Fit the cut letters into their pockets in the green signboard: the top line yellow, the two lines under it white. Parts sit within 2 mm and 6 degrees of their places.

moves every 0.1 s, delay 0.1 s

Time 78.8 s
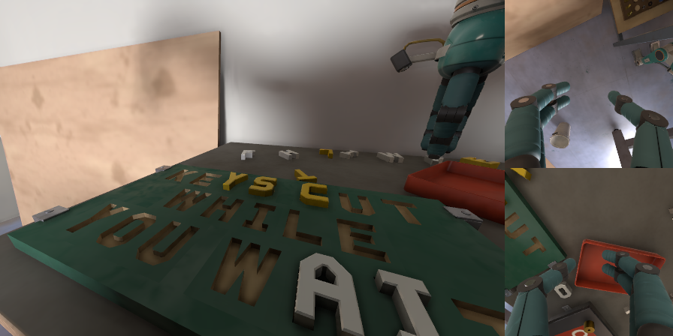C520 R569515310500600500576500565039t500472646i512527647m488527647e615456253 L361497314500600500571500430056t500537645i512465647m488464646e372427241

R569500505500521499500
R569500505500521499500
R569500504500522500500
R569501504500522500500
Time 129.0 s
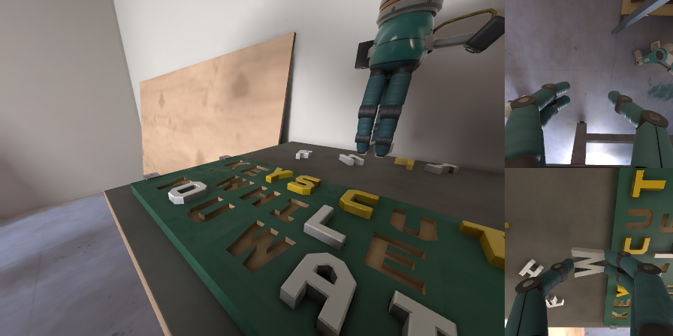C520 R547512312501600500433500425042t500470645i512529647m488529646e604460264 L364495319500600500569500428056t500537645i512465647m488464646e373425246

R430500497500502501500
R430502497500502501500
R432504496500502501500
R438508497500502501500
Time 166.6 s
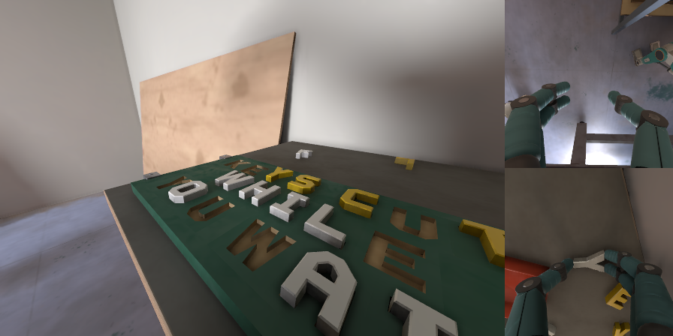C520 R632528299500600500592500540044t500469646i512530647m488530647e630460225 L364494319500600500569500428056t500537645i512465647m488464646e373425246

R500488500t500515496i500490498m500489497
R497476500i500490498
R488470500t500514496i500489497m500488497
R476471501500499500500
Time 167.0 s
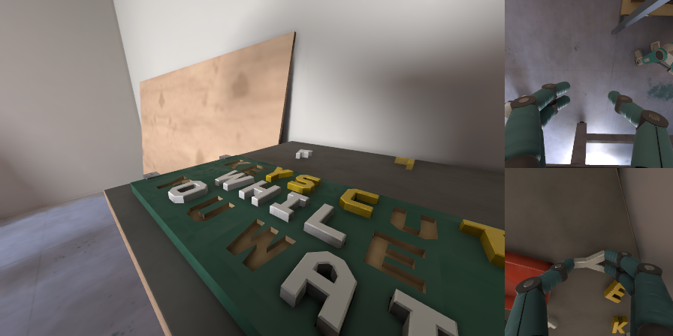C520 R632524299500600500592500540042t500470646i512529647m488530647e630459224 L364494319500600500569500428056t500537645i512465647m488464646e373425246

R459478503500497500500e497488505
R444485504500496500500
R436492504500496500500
R434498503500496500500
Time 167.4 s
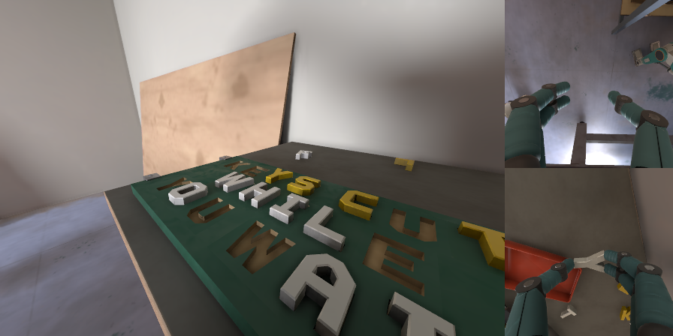C520 R615513301500600500590500543042t500470645i512529646m488529647e629455226 L363495319500600500569500428056t500537645i512465647m488464646e373425246

R433500503500496500500
R433500503500495501500e487500529
R433500504500495501500e482498534
R433500504500496501500
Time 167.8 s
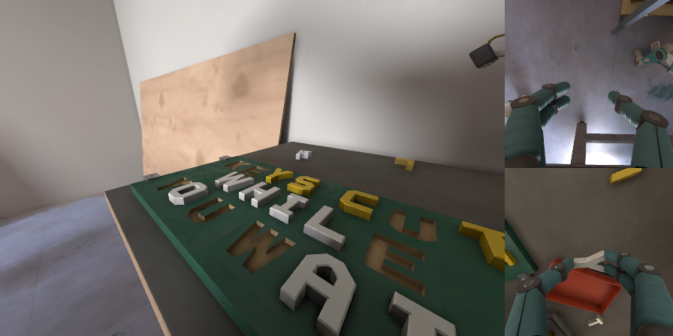C520 R586513302501600500587499549042t500470645i512529646m488529647e624455237 L363495319500600500569500428056t500537645i512465647m488464646e373426246

R433500504500496501500
R433500504500496501500
R433500504500496500500
R433500504500495500500e460498538
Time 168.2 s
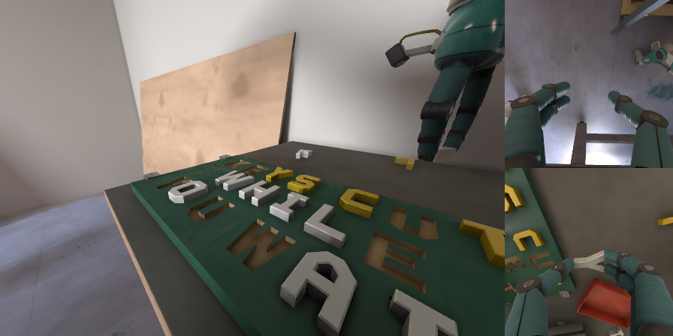C520 R557512305500600500584500555042t500470645i512529646m488529647e614456254 L364494319500600500569500428056t500537645i512465647m488464646e373425246

R433500503500495501500
R433499503500496501500
R433500503500496501500
R433500504500495501500
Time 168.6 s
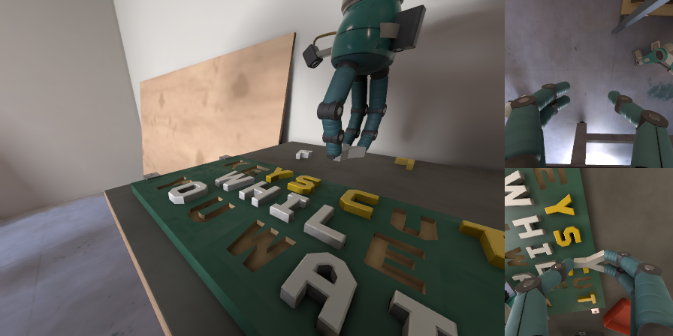C520 R528512306500600500580500560042t500470645i512529646m488529647e594456271 L364495319500600500569500428056t500537645i512465647m488464646e373425246

R433499504500495501500e442497521
R433500504501496500500
R433502503501496500500
R434506503500496501500
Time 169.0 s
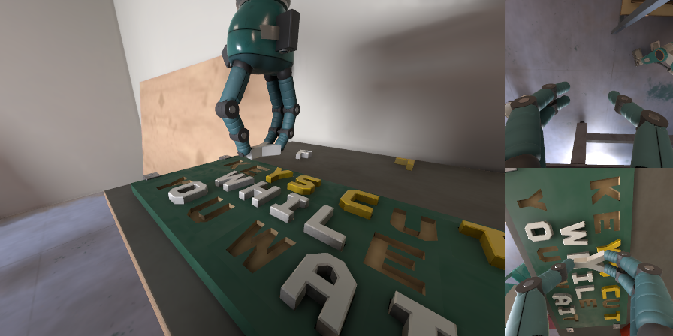C520 R502512308500600500576500565042t500470645i512529646m488529647e569455281 L364495319500600500569500428056t500537645i512465647m488464646e373425246

R441509503500496501500
R451512502500496501500
R468511502
R484509501
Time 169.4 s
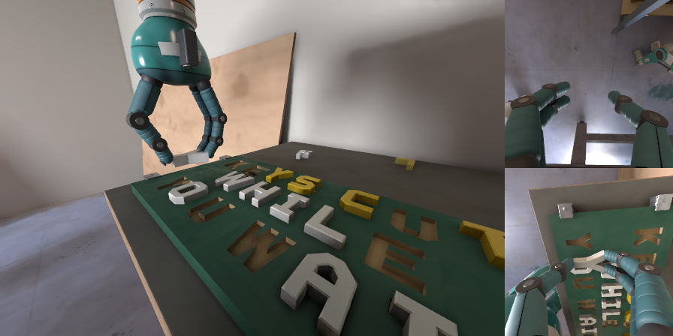C520 R473516310500600499572500570042t500470645i512529646m488529647e543458283 L364495319500600500569500428056t500537645i512465647m488464646e373425246

R495505501
R499502500
R500500500501500500500
hold
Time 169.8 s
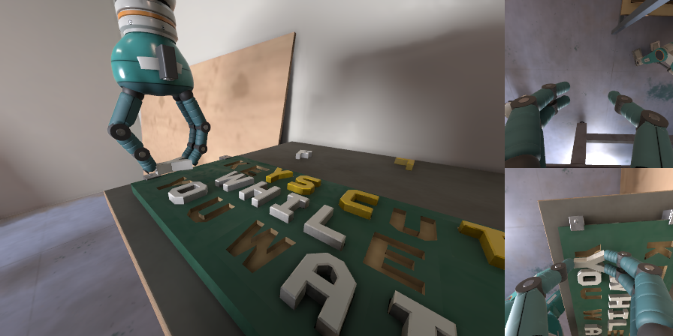C520 R469519310500600500571500570042t500470645i512529646m488529647e539460282 L364495319500600500569500428056t500537645i512465647m488464646e373425246

hold
R499504500499499498500
R498507500498499496500
R497508501497499496500
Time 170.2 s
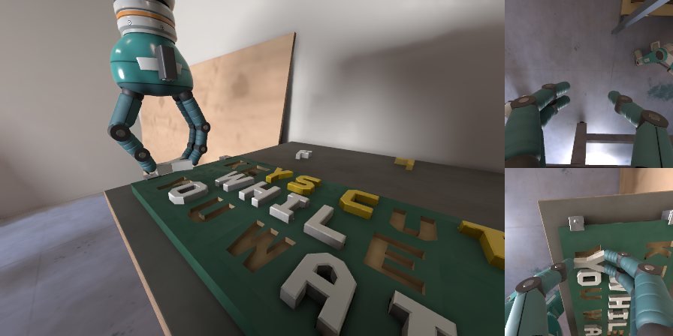C520 R469519311501600500571499571042t500470645i512529646m488529647e538460282 L364495319500600500569500428056t500537645i512465647m488464646e373425246

R498508501498499497500
R499509500499499498500
R500508500
R500507500
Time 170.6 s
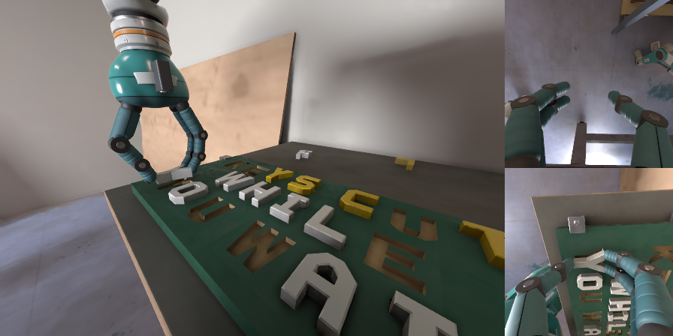C520 R468523311506600497570498572042t500470645i512529646m488529647e534462281 L364495319500600500569500428056t500537645i512465647m488464646e373425246

R500505500e500498500
R500504500e500498500
R500503501
hold
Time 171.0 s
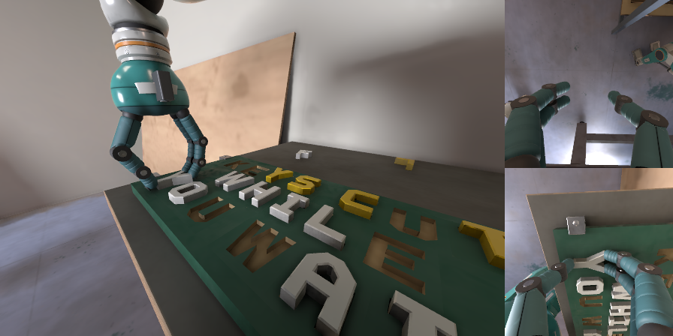C520 R468525311506600497570498572042t500470645i512529646m488529647e533462281 L364495319500600500569500428056t500537645i512465647m488464646e373425246

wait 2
R500501500t500507498i500495499m500495499
R500500500t500500501i500499500m500499500
R500499501t500498500i500501500m500501500
R500497500t500497500i500503500m500503500
R500495500t500497499i500504500m500504500
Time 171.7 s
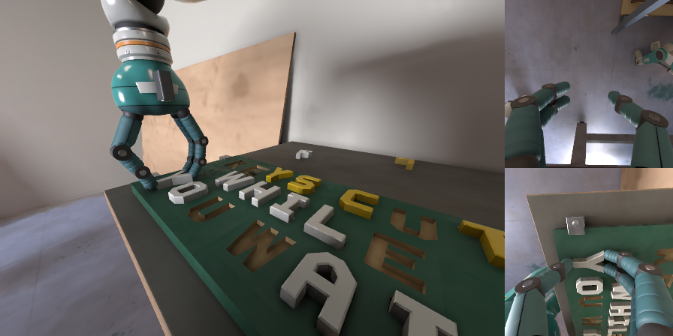C520 R468525311506600497570498572046t500468646i512530646m488530647e533462281 L364495319500600500569500428056t500537645i512465647m488464646e373425246

R500494500
R500494500t500498500m500503500
R500495500
R500497500i500501500m500501500
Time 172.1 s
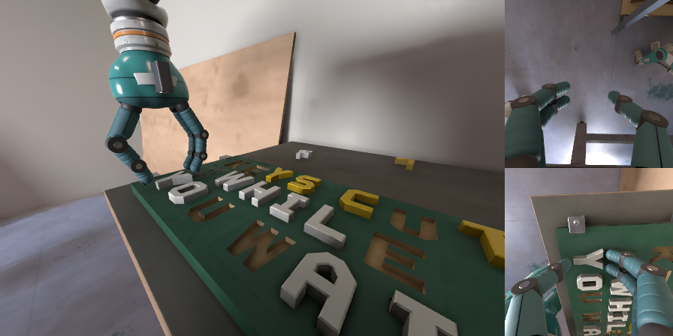C520 R468522311506600497570498572051t500465645i512533646m488533647e533461281 L364495319500600500569500428056t500537645i512465647m488464646e373425246

hold
hold
R500499500t500504500i500496500m500496500
R500498500t500512500i500488500m500488500
R501498500501500501500t500512500m500488500
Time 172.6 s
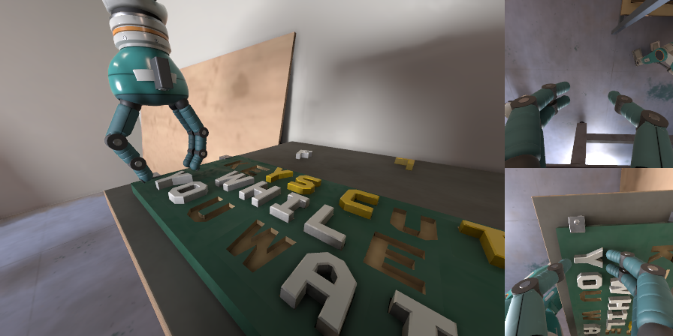C520 R468521311506600497570498572051t500465645i512533646m488534647e533460281 L364495319500600500569500428056t500537645i512465647m488464646e373425246

R501499500502501502500t500508500i500493500m500492500
Rt500507498i500495499m500494498
R501500500501500502500t500503500i500498500m500497500
R501500500501500502500t500506498i500496499m500495499
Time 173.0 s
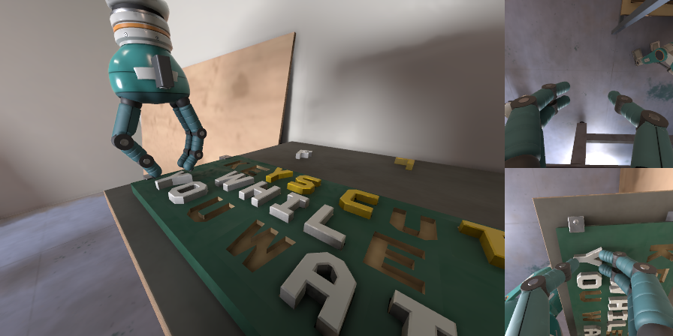C520 R468521311504600499570498571027t500478645i512522646m488522646e535460282 L364495319500600500569500428056t500537645i512465647m488464646e373425246

Rt500513495i500490497m500490497
R501500499501500501500t500501500i500499500m500499500
R501501499501500502500t500505499i500495499m500495499
Rt500493503i500503502m500504502
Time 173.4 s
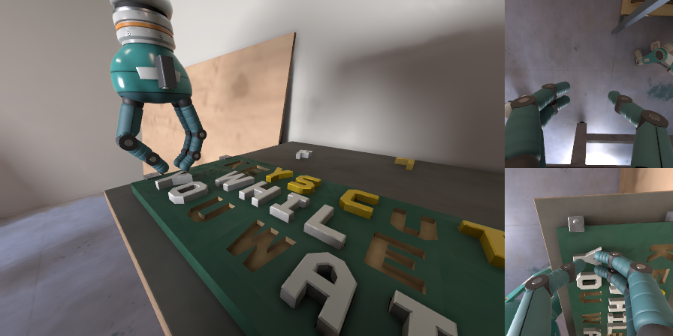C520 R469521311502600501570498571014t500485643i512517645m488516645e538460282 L363495319500600500569500428056t500537645i512465647m488464646e373425246

R500502500t500495502
R500503500501500500500
R500505500i500502501
R500509500
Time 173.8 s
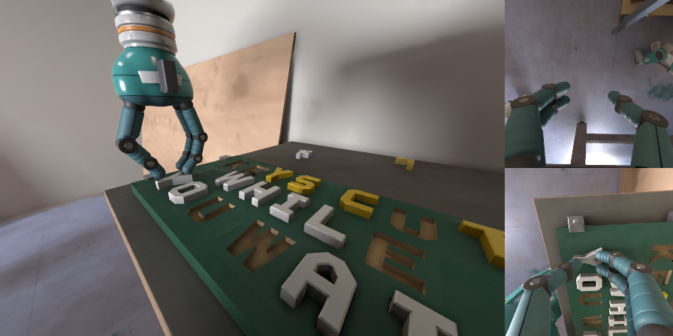C520 R469522311501600502570498571021t500480645i512518646m488518646e539461282 L364495319500600500569500428056t500537645i512465647m488464646e373425246

R500514500
R500516500t500499501
R500516500m500501501
R500510500t500500501i500499500m500499500
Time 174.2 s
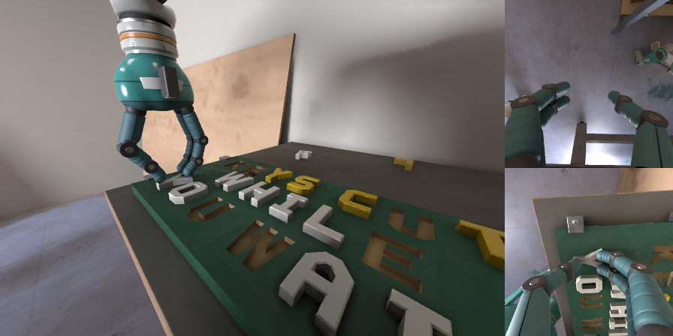C520 R467524311500600502569498573022t500481644i512519646m488519646e538462284 L362495316500600500571500429056t500537645i512465647m488464646e373426244

R500504500t500503500i500496500m500497500
R500502500t500506498i500494499m500494499
Rm500495499
Rt500503499i500498499m500498499
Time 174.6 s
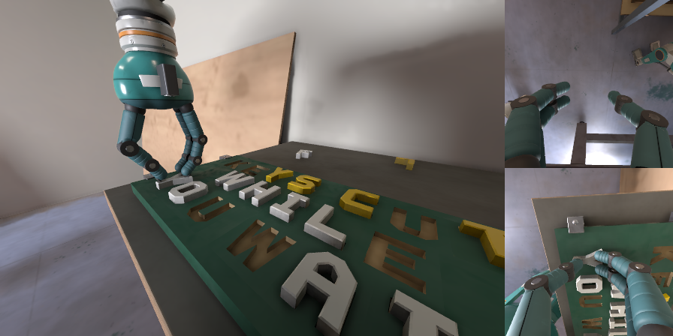C520 R469523311501600502570498571015t500484644i512515646m488516645e539461282 L364495319500600500569500428056t500537645i512465647m488464646e373425246

Rt500494502i500505501m500505501
R500499500t500491503i500510502m500510502
R501490500t500481502i500521502m500520502
R503481500500499500500t500476501i500521501m500520501
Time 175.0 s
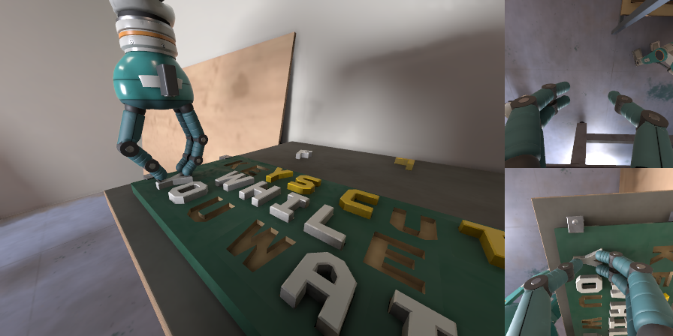C520 R469522311501600502570498571023t500480645i512520646m488520646e539461283 L364495319500600500569500428056t500537645i512465647m488464646e373425246

R513477499500496500500t500484500i500513500m500513500e514484501
R526478497500492500500t500494500i500505500m500505500
R545485496500486500500t500501500
R559493494500481500500
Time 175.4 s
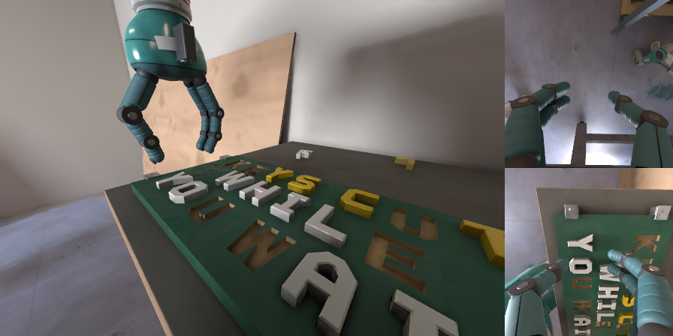C520 R475514310501600502566498575057t500462645i512536647m488536647e545456283 L364495319500600500569500428056t500537645i512465647m488464646e373425246

R567499493499478500500i500499500
R568500492499477499500e566500489
R568500492499477499500e564499483
R569500492500477499500
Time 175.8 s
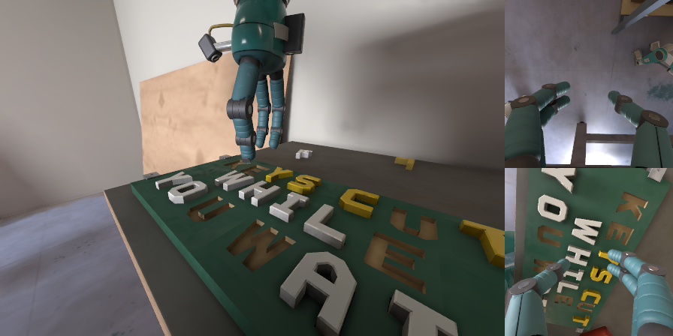C520 R505512306500600502535498594055t500463645i512535647m488535647e573456280 L363494319500600500569500428056t500537645i512465647m488464646e373425246

R569501493500477499500
R569501493499478499500
R569501492499478499500
R568500492499477499500e549500459
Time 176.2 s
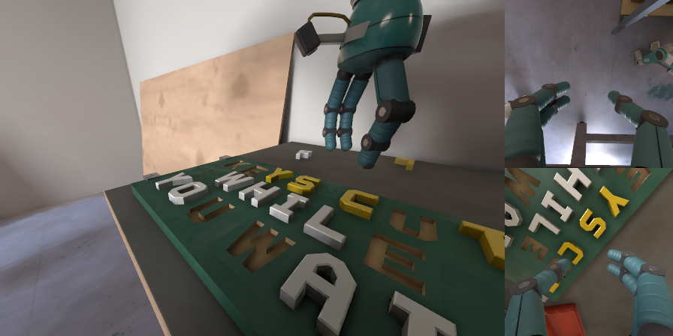C520 R531512303500600502506498600055t500463645i512535647m488535647e599458268 L364495319500600500569500428056t500537645i512465647m488464646e373425246

R568500492499477499500e543498457
R568500493500477499500e538496454
R568500493500476499500
R569500493499476499500
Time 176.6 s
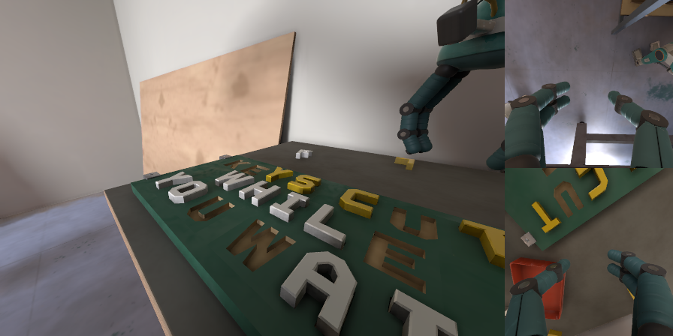C520 R561512299500600501473499596055t500463645i512535647m488535647e618457248 L364494319500600500569500428056t500537645i512465647m488464646e373425246

R569501492499477499500
R568500492500477499500
R568500492500477499500
R568500493499476499500
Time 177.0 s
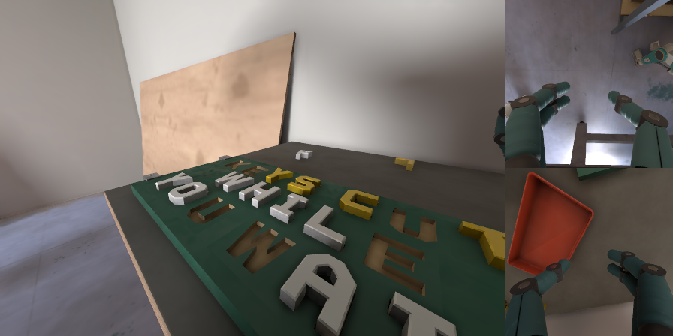C520 R595513294500600501438499579055t500463645i512535647m488535647e628457228 L364495319500600500569500428056t500537645i512465647m488464646e373425246

R568500493499476499500
R568500493500477500500e504495477
R568502493500477500500e503497483
R567505493500477499500e502501490
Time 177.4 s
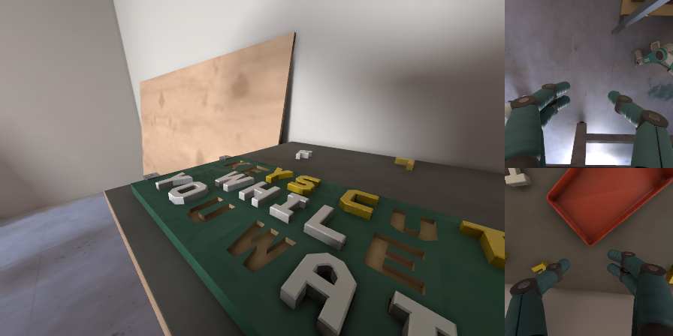C520 R625513291499600501416499554055t500463645i512535647m488535647e631455216 L364495319500600500569500428056t500537645i512465647m488464646e373425246

R561510493500479499500e502505496
R551513494500482499500e501506502
R533513497500488499500e500505503
R516510499500493499500
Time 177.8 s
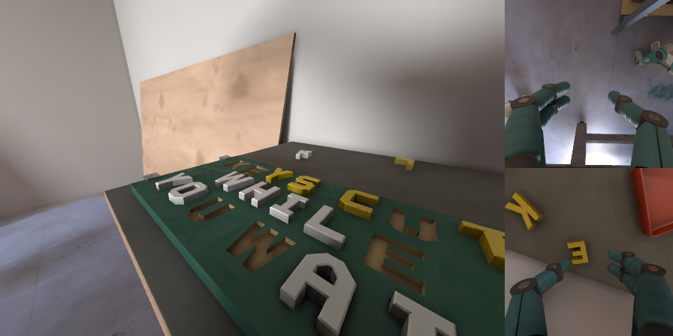C520 R647516288499600500405499530055t500463645i512535647m488535647e632457214 L363495319500600500569500428056t500537645i512465647m488464646e373425246

R506505500
hold
hold
hold
hold
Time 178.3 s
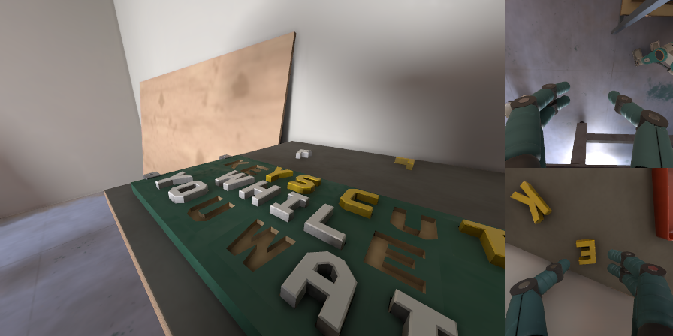C520 R652519287500600500403500524055t500463645i512535647m488535647e632458214 L364494319500600500569500428056t500537645i512465647m488464646e373425246

R500505499500499500500t500505500i500495500m500495500
R501511499500497500500
R501515499499497500500t500505500i500494500m500495500
R501516499499498501500t500505500i500494500m500495500
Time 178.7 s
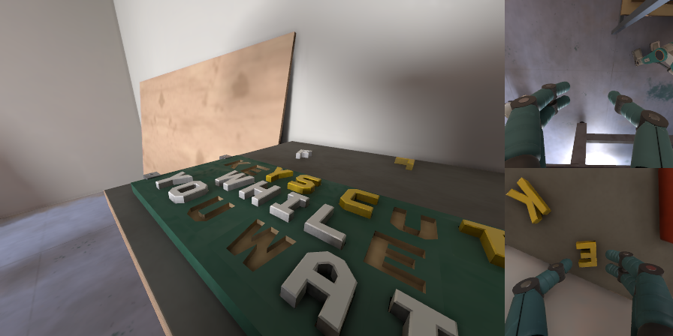C520 R652522287500600500402500521047t500467645i512531647m488532647e632458214 L364494319500600500569500428056t500537645i512465647m488464646e373425246

R501514499500498501500t500505500i500494500m500495500
R500511500t500505500i500494500m500495500
R500507500t500505500i500494500m500495500
R500504500t500505500i500494500m500495500
